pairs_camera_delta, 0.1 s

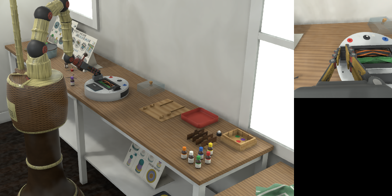R -396 -205 3457, 65 32 69, 60 33 -72, 17. Base. Camera 1400, 0 -91 -42

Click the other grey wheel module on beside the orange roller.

position x=-1 y=+2 z=+0 grip=-17 | base forward=+0 left=+0 turn_left=+0.0
